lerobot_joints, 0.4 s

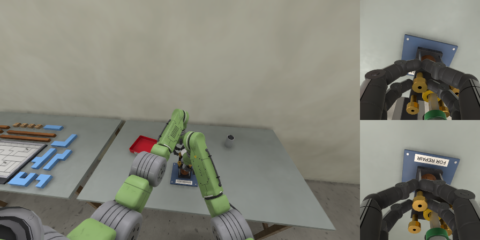R joints -24 -2 53 65 124 140 49, 512 -14 172, 11 2 -99, -19 98 -1, 0, tips 18 -8 143, 18 6 142, -18 17 146, -18 -18 146. L joints -14 34 45 16 139 126 -109, 611 53 171, -11 -2 -99, 19 -98 0, 0, tips 18 9 143, 18 -6 142, -18 -17 146, -18 17 146. Torso joints 835. Base. Camera 120 8 842, 76 7 -64, 10 -100 0
{"right_j1.pos": -24.2, "right_j2.pos": -1.9, "right_j3.pos": 52.5, "right_j4.pos": 64.9, "right_j5.pos": 123.9, "right_j6.pos": 140.2, "right_j7.pos": 48.5, "right_grip.pos": 0, "right_thumb_x.pos": 18.4, "right_thumb_y.pos": -7.9, "right_thumb_z.pos": 143.0, "right_index_x.pos": 18.4, "right_index_y.pos": 5.9, "right_index_z.pos": 141.6, "right_middle_x.pos": -18.4, "right_middle_y.pos": 16.9, "right_middle_z.pos": 146.0, "right_ring_x.pos": -18.4, "right_ring_y.pos": -17.8, "right_ring_z.pos": 146.2, "left_j1.pos": -14.1, "left_j2.pos": 33.8, "left_j3.pos": 44.6, "left_j4.pos": 16.4, "left_j5.pos": 138.5, "left_j6.pos": 125.5, "left_j7.pos": -109.0, "left_grip.pos": 0, "left_thumb_x.pos": 18.4, "left_thumb_y.pos": 8.8, "left_thumb_z.pos": 142.6, "left_index_x.pos": 18.4, "left_index_y.pos": -5.7, "left_index_z.pos": 141.5, "left_middle_x.pos": -18.4, "left_middle_y.pos": -17.3, "left_middle_z.pos": 146.1, "left_ring_x.pos": -18.4, "left_ring_y.pos": 17.4, "left_ring_z.pos": 146.1, "t1.pos": 835.4, "forward.pos": 0.0, "left.pos": 0.0, "turn_left.pos": 0.0}

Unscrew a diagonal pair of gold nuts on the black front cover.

{"right_j1.pos": -21.2, "right_j2.pos": -3.8, "right_j3.pos": 55.8, "right_j4.pos": 62.8, "right_j5.pos": 129.5, "right_j6.pos": 137.7, "right_j7.pos": 24.2, "right_grip.pos": 0, "right_thumb_x.pos": 18.4, "right_thumb_y.pos": 1.9, "right_thumb_z.pos": 137.0, "right_index_x.pos": 18.4, "right_index_y.pos": -8.8, "right_index_z.pos": 133.1, "right_middle_x.pos": -18.4, "right_middle_y.pos": -12.6, "right_middle_z.pos": 130.7, "right_ring_x.pos": -18.4, "right_ring_y.pos": 13.2, "right_ring_z.pos": 130.9, "left_j1.pos": -12.3, "left_j2.pos": 28.8, "left_j3.pos": 45.9, "left_j4.pos": 23.7, "left_j5.pos": 139.1, "left_j6.pos": 128.6, "left_j7.pos": -88.0, "left_grip.pos": 0, "left_thumb_x.pos": 18.4, "left_thumb_y.pos": -1.1, "left_thumb_z.pos": 137.9, "left_index_x.pos": 18.4, "left_index_y.pos": 8.4, "left_index_z.pos": 133.8, "left_middle_x.pos": -18.4, "left_middle_y.pos": 12.3, "left_middle_z.pos": 131.6, "left_ring_x.pos": -18.4, "left_ring_y.pos": -12.4, "left_ring_z.pos": 131.6, "t1.pos": 835.6, "forward.pos": 0.0, "left.pos": 0.0, "turn_left.pos": 0.0}
